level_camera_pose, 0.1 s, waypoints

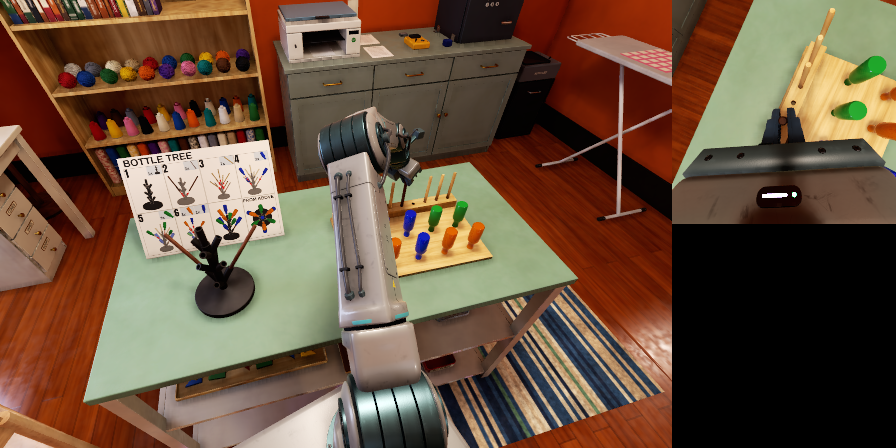R 220 643 825, 37 86 33, 67 0 -75, 9. Base. Head -28 46. Camera 789, 0 71 70, 100 0 0
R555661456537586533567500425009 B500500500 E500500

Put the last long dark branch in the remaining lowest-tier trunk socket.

R555657456538586534567500425000 E502500
